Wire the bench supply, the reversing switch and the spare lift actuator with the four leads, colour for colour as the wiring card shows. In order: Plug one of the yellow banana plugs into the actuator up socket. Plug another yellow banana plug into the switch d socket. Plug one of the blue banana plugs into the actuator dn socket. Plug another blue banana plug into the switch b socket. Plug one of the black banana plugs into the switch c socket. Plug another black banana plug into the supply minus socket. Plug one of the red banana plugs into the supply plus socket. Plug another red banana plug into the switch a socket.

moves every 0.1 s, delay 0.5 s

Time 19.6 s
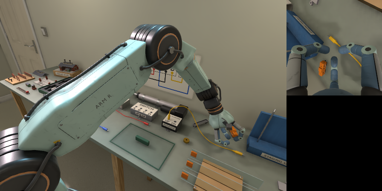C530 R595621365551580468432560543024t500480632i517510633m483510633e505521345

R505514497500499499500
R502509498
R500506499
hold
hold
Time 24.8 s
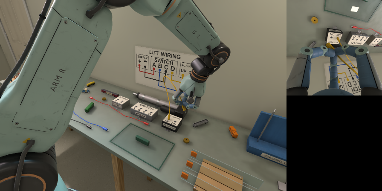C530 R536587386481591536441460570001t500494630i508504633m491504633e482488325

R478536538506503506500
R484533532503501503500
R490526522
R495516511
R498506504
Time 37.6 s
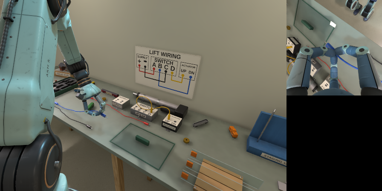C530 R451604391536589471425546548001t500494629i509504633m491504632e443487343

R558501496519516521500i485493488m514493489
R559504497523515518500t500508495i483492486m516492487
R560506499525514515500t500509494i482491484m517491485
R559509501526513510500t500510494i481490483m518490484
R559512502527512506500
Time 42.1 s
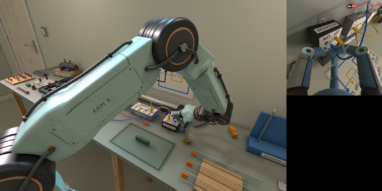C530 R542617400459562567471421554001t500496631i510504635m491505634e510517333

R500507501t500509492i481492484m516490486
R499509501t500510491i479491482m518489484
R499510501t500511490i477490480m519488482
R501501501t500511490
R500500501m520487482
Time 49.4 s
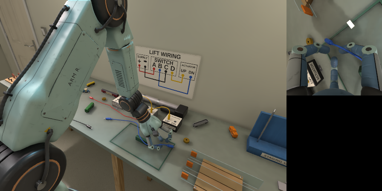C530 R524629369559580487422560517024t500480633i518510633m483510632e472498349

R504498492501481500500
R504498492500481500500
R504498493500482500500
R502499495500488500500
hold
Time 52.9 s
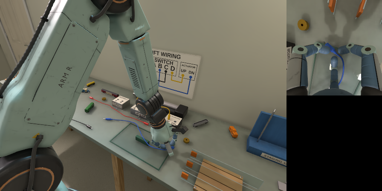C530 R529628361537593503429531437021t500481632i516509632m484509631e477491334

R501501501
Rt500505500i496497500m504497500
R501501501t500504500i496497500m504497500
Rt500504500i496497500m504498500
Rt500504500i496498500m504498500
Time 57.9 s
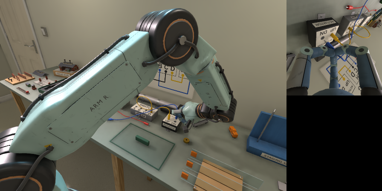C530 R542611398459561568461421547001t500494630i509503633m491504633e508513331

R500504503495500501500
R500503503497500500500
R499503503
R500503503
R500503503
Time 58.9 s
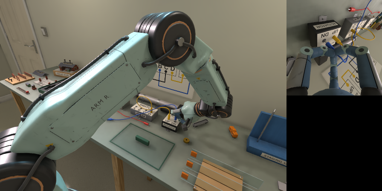C530 R541614400458566563462425553001t500494630i509503633m491504633e508515333

R500502499
hold
hold
hold
hold
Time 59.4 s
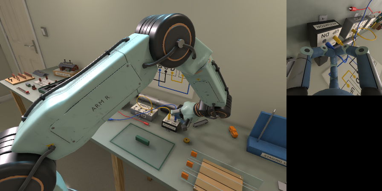C530 R541615400458566563462425553001t500494630i508504633m491504633e508515334

R500502500
R501505500499500501500
R501506500
R501506500
R500507500
R499508500
R499509501
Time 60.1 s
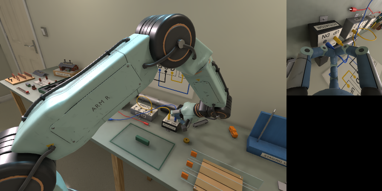C530 R541615400458566563462425553001t500494630i508504633m491504633e508515334

R500508501t500509494m518490484
R500509501
R500510501
R500511501i481488484
R500512501
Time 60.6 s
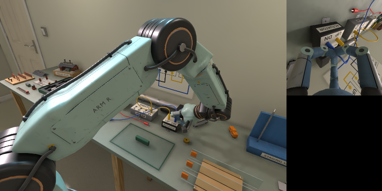C530 R542617400458566562462425554000t500495629i508505633m491505633e509517334

R501501501500500500500
R500500502
Ri481487483
R500502501
hold
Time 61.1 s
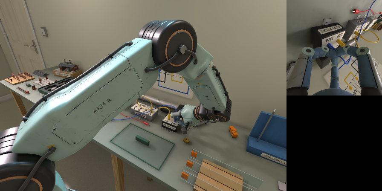C530 R542618400458565563462424553001t500497628i508507633m492507633e510518334

hold
R500502501
R500501501
R500500501
R500498501
R500497501t500503497i487492488m512493488
R500497500t500493501i499500496m501500496
R502495496t500486503i508505499m492505499
R505491492t500486504i510507500m491507500
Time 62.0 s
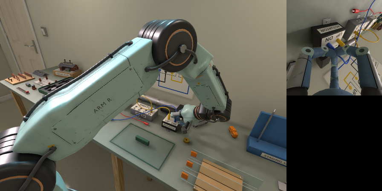C530 R542618400458565563462424553000t500495629i508505633m492505633e509517334

R509487485t500491502i509506501
R511484480499500500500i504503501
R507482475
R496482473498500501500
R476482475494499502500
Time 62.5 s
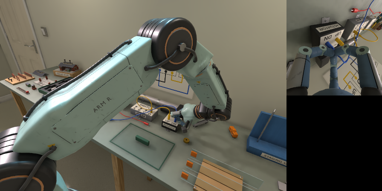C530 R542616400458566563462424553005t500489631i509505631m491504631e509516334

R458483481490498503500
R447487491488498504500
R443493501487498505500
R442497509486498505500
R442500515485498505500
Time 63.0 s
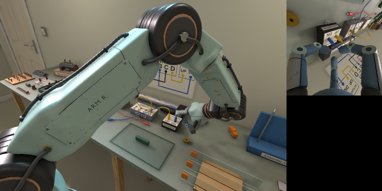C530 R544607387458567561463426556025t500480633i518510633m482510632e505507326

R444502520485498505500
R446504523486498505500
R449507526486498505500
R450511528486498505500
R452514531486498505500
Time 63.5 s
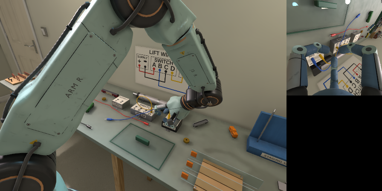C530 R515602384452576543466438571025t500480633i518510633m482510632e487493329

R454517533487498505500
R458522533489499504500
R463527531491499503500
R473527524495500502500
R482525516
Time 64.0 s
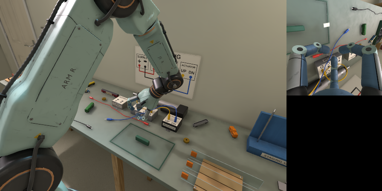C530 R488605395445581522467455583025t500480633i518510633m482510632e479493337

R492514507500500501500
R498504502
hold
hold
R493505500501501500500
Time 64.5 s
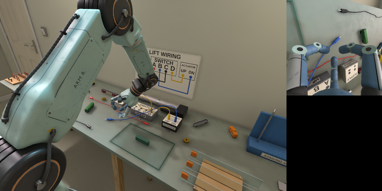C530 R465619411440580504467471590025t500480633i518510633m482510632e474505356

R486511501
R484517502
R486520502501500500500
R491518501
R495513500
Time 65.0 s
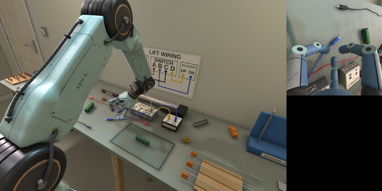C530 R462622412440580505468470590025t500480633i518510633m482510632e474506358

R498508500
R499506500
hold
R500503501
R500503501t500505501i496497500m504497500
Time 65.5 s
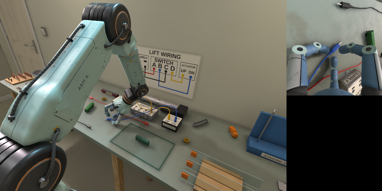C530 R456631413440580506468469590025t500480633i518510633m482510632e473511362

hold
Ri495497500m504497500
Rt500504500i495497500m504497500
Rt500504500i495498500m504497500
Rt500504500i495497500m504497500
Rt500504500i495497500m504497500
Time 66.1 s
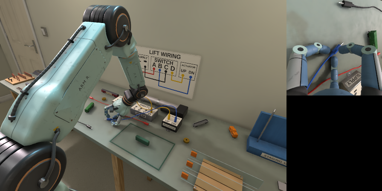C530 R456632412440580505468470590018t500484633i515509633m485509633e473511362

R500502500t500504500i500500499m500500499
Rt500502498i495497497m504498497
Rt500503497i494496495m505497495
hold
R499502500t500502498i497498498
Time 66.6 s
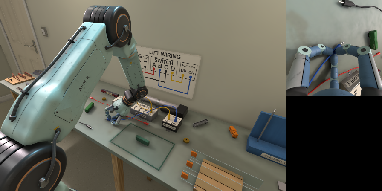C530 R456633413440580506468469590008t500489633i511506633m489506633e473511362

Rt500503498i498499501m506496496
R499503500
Rt500504497m507495495
hold
R499500500t500505496i497499501m508494494
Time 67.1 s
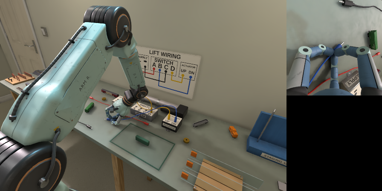C530 R456633413440580506468469589004t500490632i507504630m490506632e473512362

R499496500t500506496m508493493
R500491500t500507495i496499500m509493492
R500485499t500508494i495498498m510492491
R500480499t500508495i492495495m511494492
R500476500i492495494m511493491
R500476500t500509494i492495494m512493491
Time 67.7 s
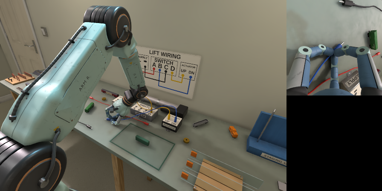C530 R456633413440580506468469589004t500490632i507504630m490506633e473511362

R500478500i491495493m513492490
R500485500
R500493500
hold
hold
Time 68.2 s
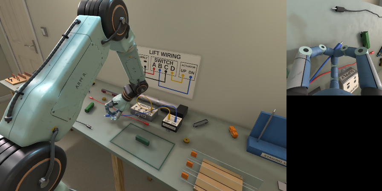C530 R456623413440580506468469590001t500490632i505503630m491506632e471504357

hold
hold
hold
hold
hold
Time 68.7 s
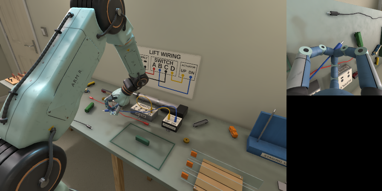C530 R456617412440580506468469590001t500490633i505503630m491506633e470502355

hold
hold
hold
hold
hold
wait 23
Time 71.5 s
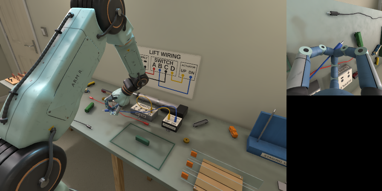C530 R456617412440580506468469590001t500490633i505503630m492506633e470502355

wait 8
R508493502501499492500
R517487504501498483500
R521484504501496473500t500510493i490494493m513492489
R521485503501494467500t500512492i489493491m515491487
R520487502502494465500t500513490i487492489m517490485
R520491502502494466500t500514490i486492489m518489484
R518493502502494468500
R516496502502495471500i486492488
R516499502502495472500
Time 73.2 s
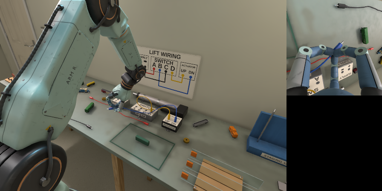C530 R464612414465594506456478587001t500490633i505503630m492505633e462493349

R516501502502496473500
R517504503502496473500
R520506504502495472500
R526509509501495472500
R530510515502496473500
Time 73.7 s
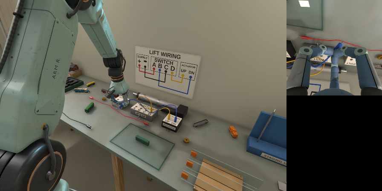C530 R475608416521597511442503581000t500491633i504503630m492506634e453489345

R529509520502497482500
R524506521
R514503512
hold
Rt500513490i488492490m516489485
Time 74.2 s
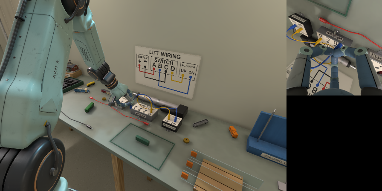C530 R487611420563575519443528577000t500491633i504503630m492506634e449496355

Rt500511492i490494492m514491488
hold
hold
hold
R500500500
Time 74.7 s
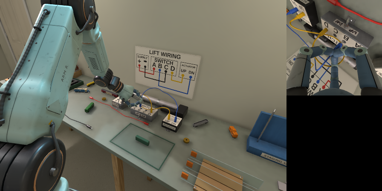C530 R496613427570568522445533577000t500491633i504503630m492506634e450501360

R500501501501500499500
R501501502502500496500
R501501503503500494500
R500502504503500494500
R500501503503500496500
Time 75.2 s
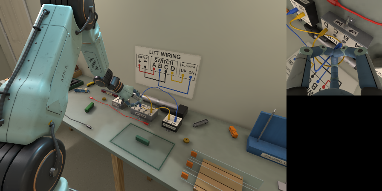C530 R496613427570568522445533577000t500491633i504503630m492506634e450501360

R500500501502500498500
hold
hold
hold
R500501500499500501500i490494492
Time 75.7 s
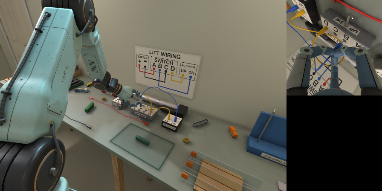C530 R496613428575562524447533578000t500491633i504503630m492506634e449503362

R501501501497500503500
R501500501496500504500
R501500501496500505500
R502501502497500504500
R502502503499500502500
R502503503
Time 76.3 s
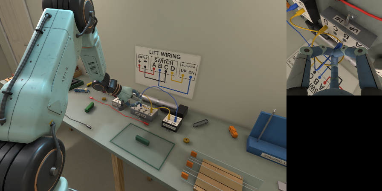C530 R496613428575561525447533578000t500491633i504503630m492506634e449503362

R502502502
R501502501
R500502500
R499502500
R499502499
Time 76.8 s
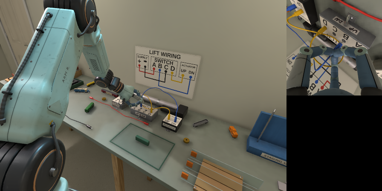C530 R497614429571567521445534576000t500491633i504503630m492506634e451503362

hold
Rt500513491i488492490m516490486
Rt500514489i486492488m518489483
Rt500511492i490494492m514491488
hold
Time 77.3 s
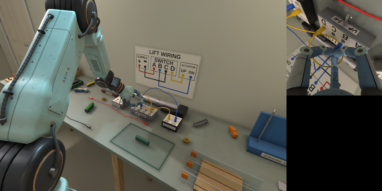C530 R497615430571567522445534576000t500491633i504503630m492506634e451504363

hold
R500501500
R500503500
R500505501
R501505501t500512491i488493491m516490487
R501506500t500513490i487492489m517489485
R500507500t500515488i486491487m519488482
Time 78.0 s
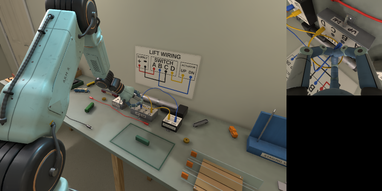C530 R497615429571567522445534576000t500491633i504503630m492506634e451504363

R500508500
R501509501
R501509500
R501510500
R501512501
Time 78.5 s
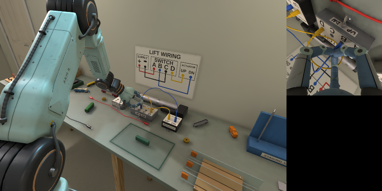C530 R497616430571567522445534576000t500491634i504503630m491506634e451505364

R501501501
R501500501
hold
hold
hold
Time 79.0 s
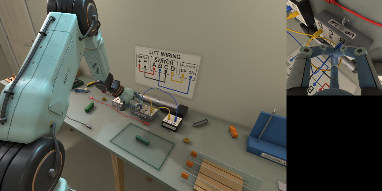C530 R497618429572566522445534577000t500490633i504502630m491505633e451506364

hold
hold
R501500501
R501498501
R501497501t500515489i486492488m519489483
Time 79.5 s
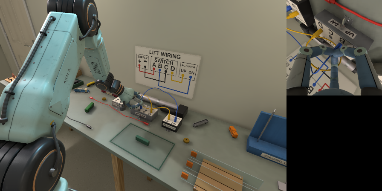C530 R497618429571567522445534576000t500491633i504503630m491505634e451505364

R501496501t500509492i492495493m513492488
R500495500t500498497i504502499m501499495
R496493499t500490499i512507502m492504498
R491491498t500489500i512507503m490504500
R483488496t500491501
R477485494t500497500
R474483493499500500500i502501500
R471485493497500501500
